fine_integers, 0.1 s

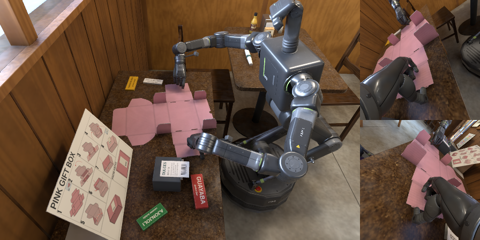R 498 -285 6, 1 6 -100, 11 99 6, 31, tips 16 14 109, 16 76 108, 6 43 74, -10 40 66, -21 39 60. L 499 226 6, 0 -6 -100, -10 99 -6, 31, tips 16 -14 109, 16 -76 108, 6 -43 74, -10 -40 66, -22 -39 59. Base. Camera 690 922 899, -10 -71 -70, -99 15 0
49767,-28463,609,1710,31295,884,3100,1613,1367,10889,1613,7602,10752,621,4332,7410,-984,3968,6621,-2149,3890,5963,49949,22580,560,1575,-31357,951,3068,1610,-1383,10888,1613,-7554,10792,641,-4347,7434,-1006,-4019,6625,-2161,-3888,5940,0,0,0

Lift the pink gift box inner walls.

49627,-27363,2726,1706,31134,2836,1541,1712,2125,10563,1614,7545,10688,622,4325,7410,-996,3977,6594,-2109,3887,6001,49773,21507,2687,1569,-31320,2908,1568,1608,-2143,10574,1626,-7584,10726,641,-4346,7427,-1018,-4027,6600,-2115,-3887,5977,-5,-1,0
